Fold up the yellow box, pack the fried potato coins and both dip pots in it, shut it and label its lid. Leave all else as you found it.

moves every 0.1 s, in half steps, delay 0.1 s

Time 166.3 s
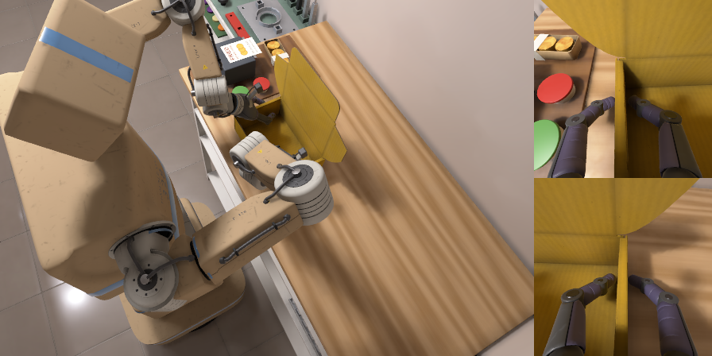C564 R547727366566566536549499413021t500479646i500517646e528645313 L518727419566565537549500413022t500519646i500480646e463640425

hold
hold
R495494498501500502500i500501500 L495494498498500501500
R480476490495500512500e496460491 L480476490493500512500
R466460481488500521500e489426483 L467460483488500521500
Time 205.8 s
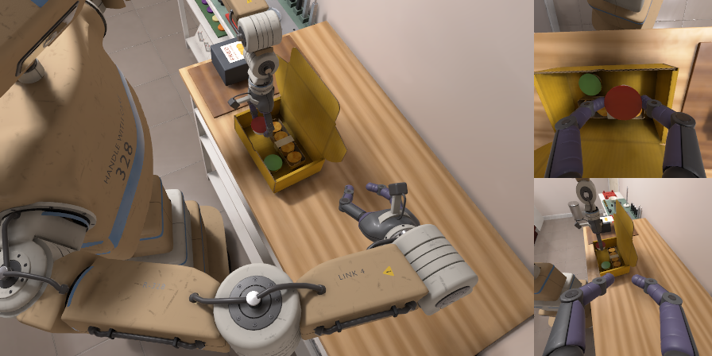C564 R556649317486557581599502516025t500479646i500521647e506606258 L511708393504600493451508587046t500531645i500468646e480617438

hold
L496520502
L496542502
L496556502
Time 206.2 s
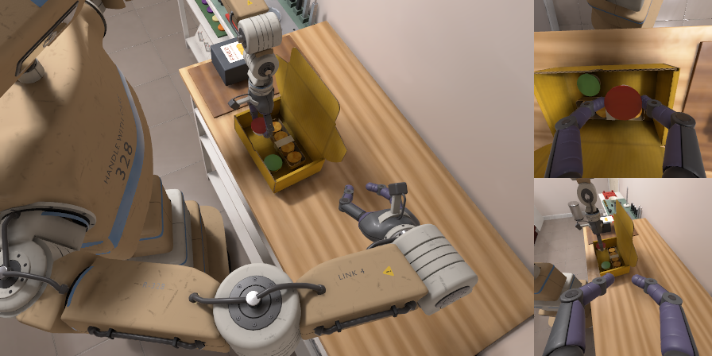C564 R556649317486557581599502516025t500479646i500521647e506606258 L510711393504600493451508587046t500531645i500468646e480618438

L498556501e504534489
L496556500e505530487
L497548499e502534490
L498540501499498498500e501530493
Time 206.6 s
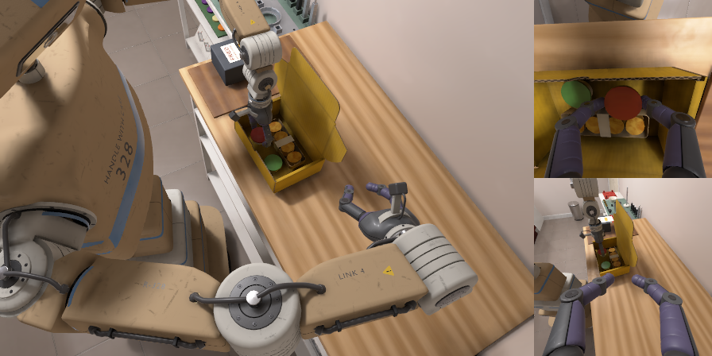C564 R556649317486557581599502516025t500479646i500521647e506606258 L510723393504600493451508587046t500531645i500468646e481625436

L496532502t500494499i500511498
L496514502t500498500i500504500
L497502499500500500500t500501500i500499500
Lt500503500i500497500
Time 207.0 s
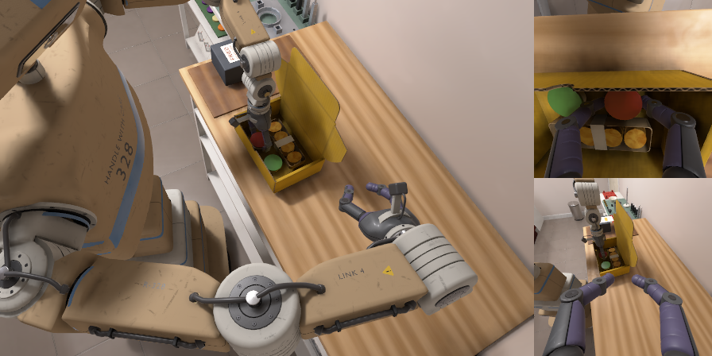C564 R556649317486557581599502516025t500479646i500521647e506606258 L510729393504600493451509586048t500532646i500467647e481630436

Lt500505500i500495500
Lt500508500i500493500
Lt500506500i500495500
L496498502
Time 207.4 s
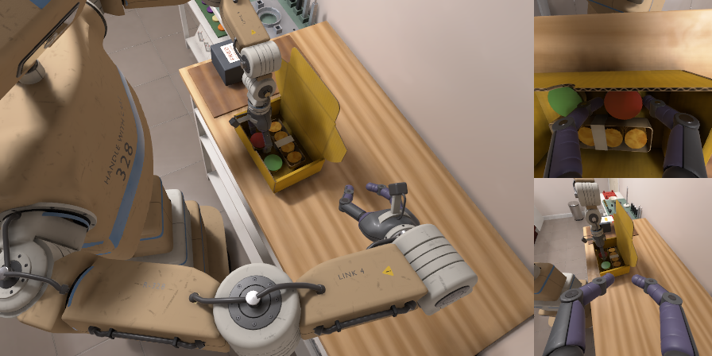C564 R556649317486557581599502516025t500479646i500521647e506606258 L511729393504600493450508586060t500538646i500462647e481630435

hold
hold
hold
L498456501t500488500i500512500
L498414501
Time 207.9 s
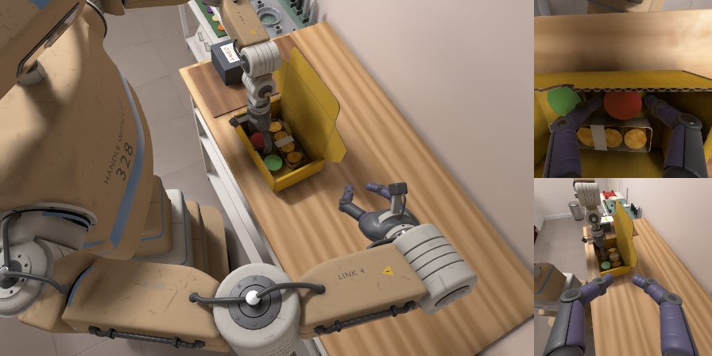C564 R556649317486557581599502516025t500479646i500521647e506606258 L510729393504600493450508586063t500540646i500461647e481630435

L498390501t500488500i500512500
L496392500t500499500i500502500
L488394495t500496499i500507498e493430504
L482402491t500496500i500505500e491428500
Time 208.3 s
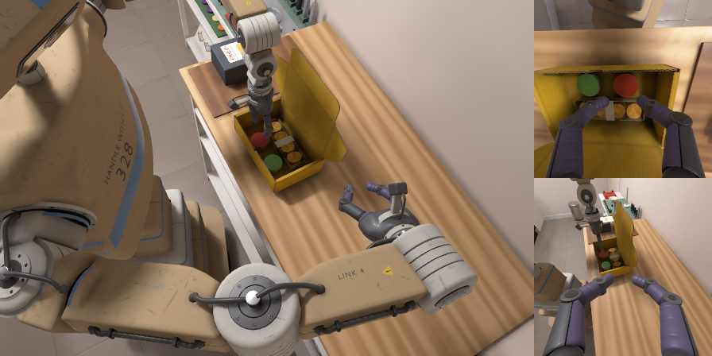C564 R556649317486557581599502516025t500479646i500521647e506606258 L510708393505600493450509586041t500529646i500472647e480619439

L486436494e494450496
Lt500496501i500503501
Lt500498500i500504499
L498498501t500500501i500501500
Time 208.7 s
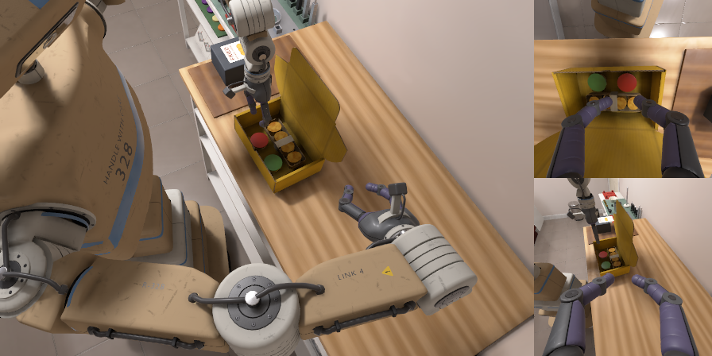C564 R556649317486557581599502516025t500479646i500521647e506606258 L508697392505600493450509586030t500523646i500477647e478608439

Lt500499500
B501499509
B503497524
B505495542
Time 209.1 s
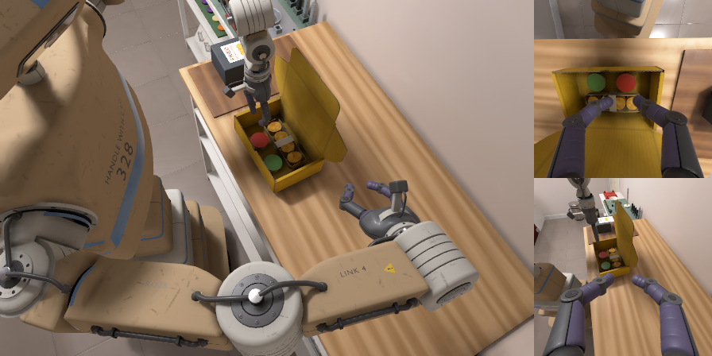C564 R556649319484557580598502518025t500479646i500521647e507606258 L508697393504600493449508586028t500522646i500478647e477608439

B506494556
B508493566
B508493569
B508493568
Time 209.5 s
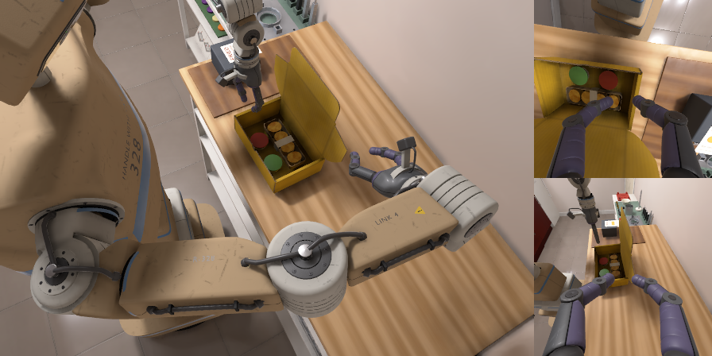C564 R561649340472557577594502534025t500479646i500521647e521606270 L501697404505600494436508576028t500522646i500478647e465608445

B507493562
B506494549
B504497532
B502499515
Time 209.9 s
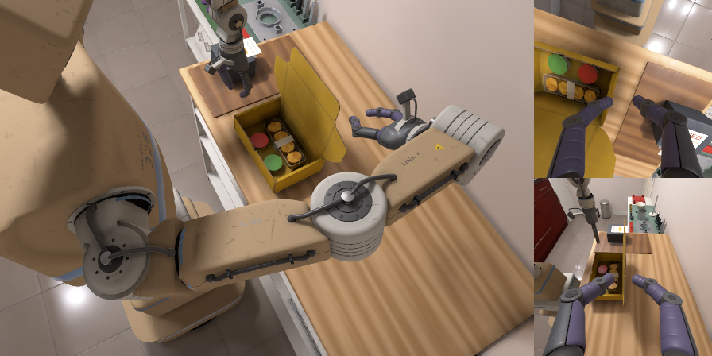C564 R562649360460557571588502548025t500479646i500521647e534606287 L492697415506600494425509565028t500522646i500478647e449608449

hold
hold
hold
hold
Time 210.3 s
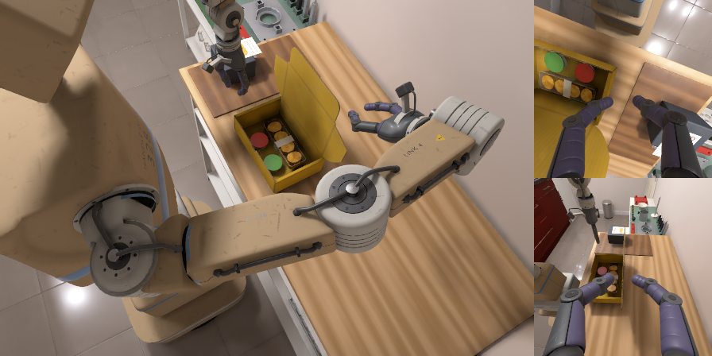C564 R562649362459557571587502550025t500479646i500521647e536606289 L491697416507600495424509564028t500522646i500478647e446608449

hold
hold
hold
R475518526t500503499i500497499e503520501 L489492519484486494500
R460538555t500507498i500491497e508540503 L481486538466472490500
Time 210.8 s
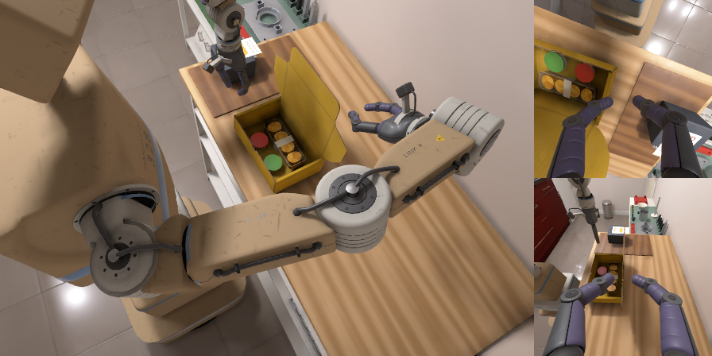C564 R562649362459557571587502550025t500479646i500521647e536606289 L491697416506600495424508564028t500522646i500478647e447608449

R451550573501500497500t500503499i500496499e506552508 L477482553456464488500
R451550573t500506498i500491497e503552521 L481482556456464488500
R458544560t500501500i500499500e501546524 L489482554456464488500
R467536543502502499500t500505499i500494499e499538521 L499484552456466488500
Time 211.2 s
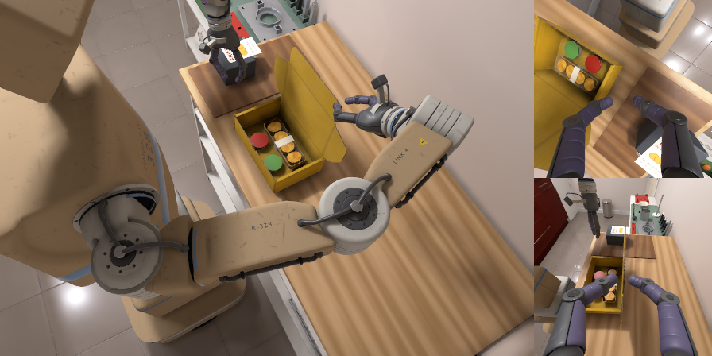C564 R554658375459558571587501550014t500484645i500515645e537615290 L488694424518594472413528541028t500522646i500478647e427613464

R480520523t500501502i500500503 L509486551458466487500
R489504505503500496500t500502501i500500502 L517486549458464487500
R490502494506500490500t500502502i500499502 L523490547456464488500
R486500489513500480500t500504500i500496500 L529490541456466488500
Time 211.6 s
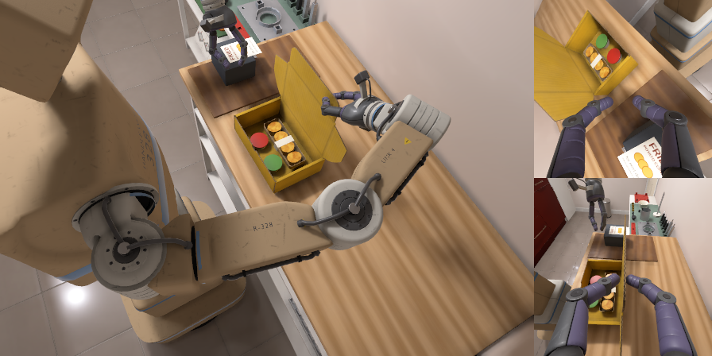C564 R550664382460558571587499550008t500487646i500512646e537620292 L490691435535580451410543507028t500522646i500478647e411621469

R481502485518500469500t500505500i500495500 L535492534454472493500
R478502482523500460500t500505500i500495500 L537494531451480500500
R475504481526500454500t500501499i500498499 L542494526445484502500
R472508483529500450500t500504497i500491495 L545496520444486503500
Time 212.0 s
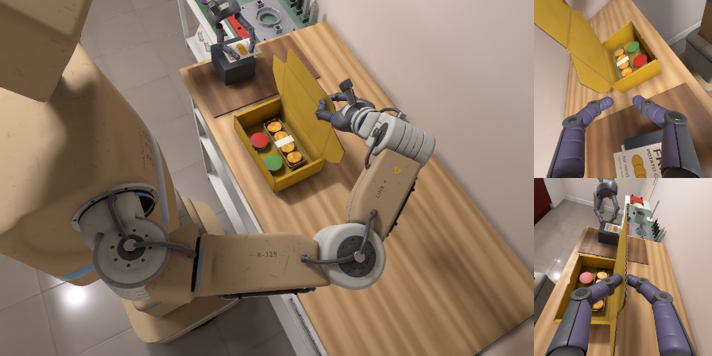C564 R547664380472556578585477548001t500492646i500510647e539629278 L498689443549560437414544475028t500522646i500478647e410628469

R470512484532500447500t500509495i500484491 L546496511445486502500
R471518481533498444500t500511494i500481490 L542496504445484502500
R471524481534498441500t500510495 L537498498445484502500
R474530484535498439500t500509496 L535500494445484502500
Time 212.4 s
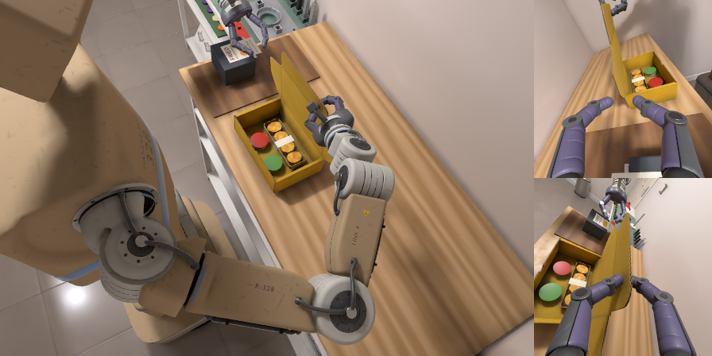C564 R543666378491545589568438539000t500494644i500509646e535640261 L507688446555533423416527452028t500522646i500478647e422638464

R480538486533500439500t500508497 L532500489445486502500
R486544489534500441500t500506498e459564467 L526502490448486503500
R488550490533500439500 L515502490468490502500e528542462
R492550493533500439500t500501500i500475489 L505500496e504516489
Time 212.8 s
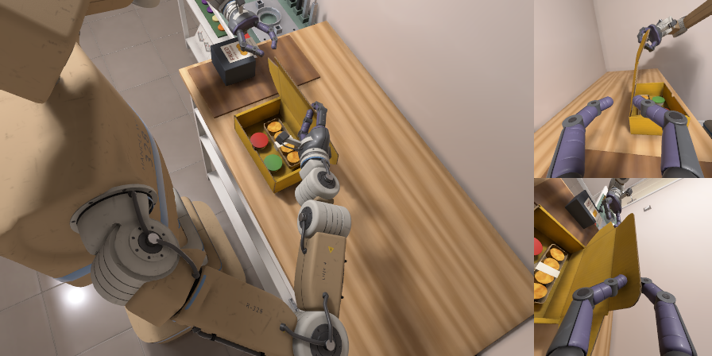C564 R538670375505522597535408519000t500498643i500515648e528653251 L514688444562504421421504438028t500522646i500478647e435651453

R496550495533500439500 L497496499497498499500
R499548498533502439500
R503550501532502438500i500473487
R506548504533500439500
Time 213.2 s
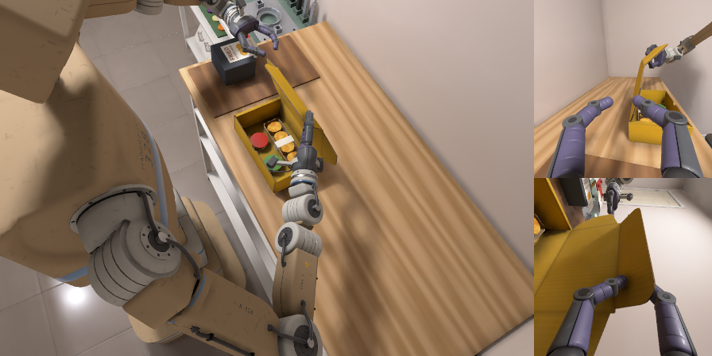C564 R538677375509495599494400496000t500498643i500515648e520665251 L514688444563500423423500437028t500522646i500478647e435653452

R509546505532500442500 L499496498
R510546506529500446500t500504497i500474488
R510542506522502454500
R508536507515500466500t500503498
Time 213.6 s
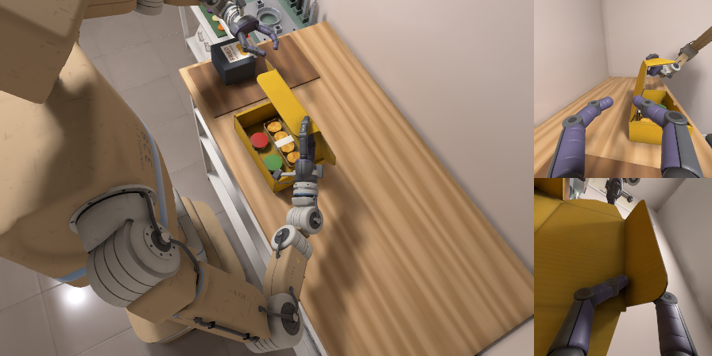C564 R540682375502469595456414473003t500500642i500519649e515675262 L514688444564500423423500436028t500522646i500478647e435653452

R499518503498500496500t500501500
R489500496483500524500i500471487
R482482491471500545500t500495502i500481491
R481476489467498556500t500485503i500496496e527454431
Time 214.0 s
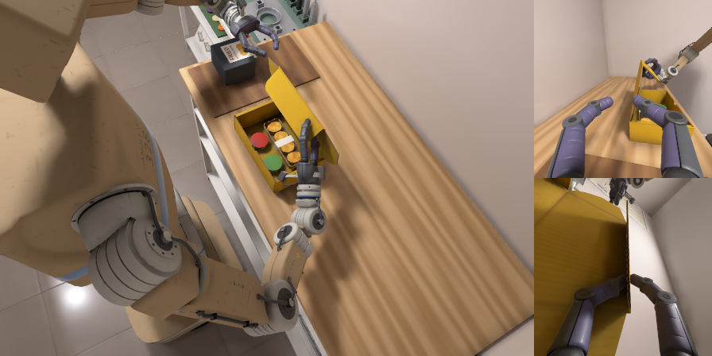C564 R541684376501467594451418472000t500500641i500515648e514676265 L515688445563500423423500437028t500522646i500478647e435653452

R482470491465498560500t500479504i500508499
R488468493465498560500t500481503i500512500
R492464497465498560500i500511500
R497464499467500556500i500507500
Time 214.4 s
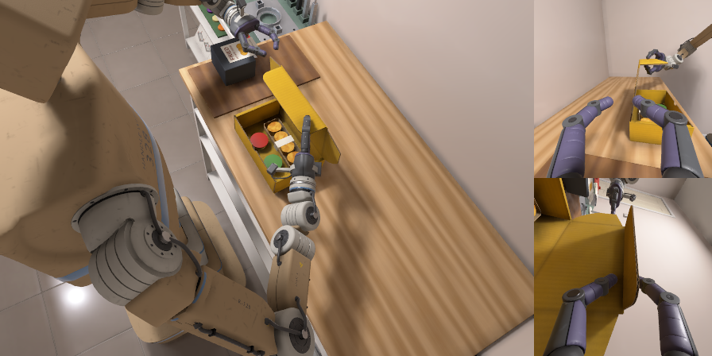C564 R538679375509492599489401493022t500481646i500520647e519667252 L515688445563500423423500437028t500522646i500478647e435653452

R500468500474500546500t500499500i500502500
R499478494482500531500i500499500
R497480462490498516500i500498500
R493482432i500498500
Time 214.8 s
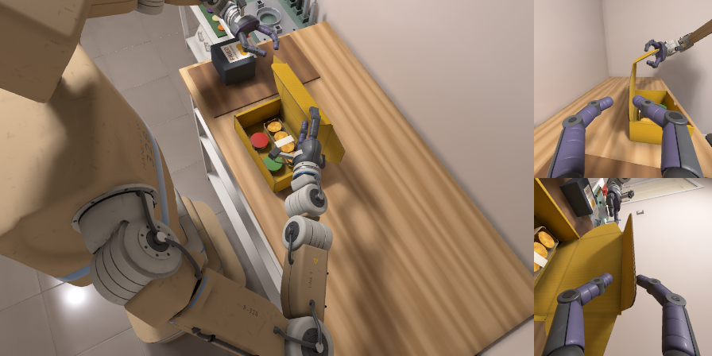C564 R538674374509514599521403512032t500476646i500525647e524658249 L515688445563500423423500437028t500522646i500478647e435653452

R492488444
hold
R497498499
hold
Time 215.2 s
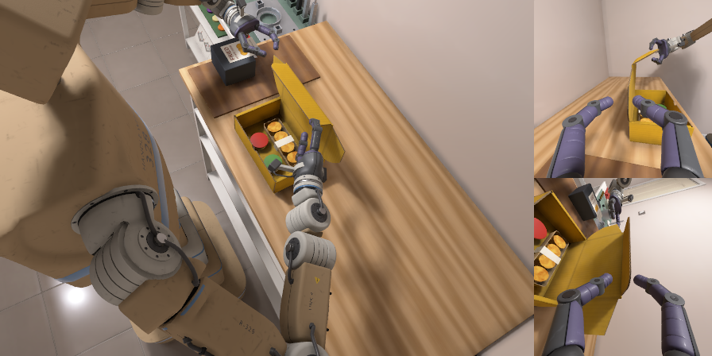C564 R537672365508516598524404514030t500476646i500523647e523653240 L515688444563500423423500437028t500522646i500478647e435653452

hold
L496496495
R506498484502498513500t500503499i500496499
R522498458502494532500t500506498i500491497
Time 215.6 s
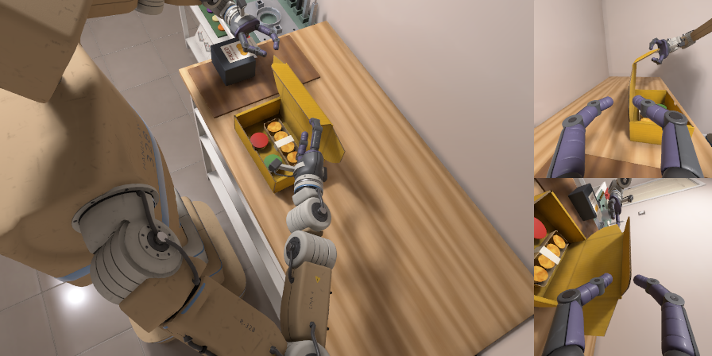C564 R537672365507516598523404514030t500476646i500523647e523653240 L515688444563500423423500437028t500522646i500478647e435653452

R535502439503492547500t500502499i500497499
R541504429504490554500t500499501i500502501
R543510432507490555500
R549516436507490555500t500498501
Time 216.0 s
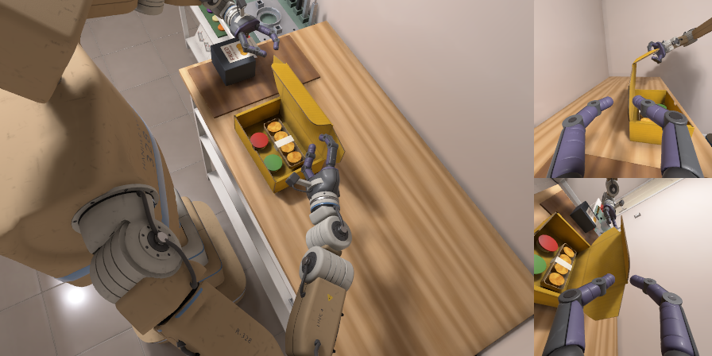C564 R543673355498515599549414514023t500479645i500519645e521648234 L515688444563500423423500437028t500522646i500478647e435653452

R551526444504490554500
R551534455501490553500
R553542472498488555500
R551544491496486551500
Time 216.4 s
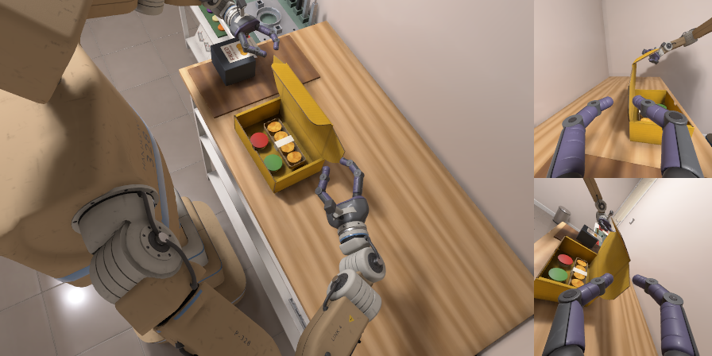C564 R554678343487509599578439516027t500478646i500522646e521649235 L515688444564500423423500436028t500522646i500478647e435653452

R547540510495486554500
R537532531492486553500
R526518543492486553500
R517508548491488551500e527502632
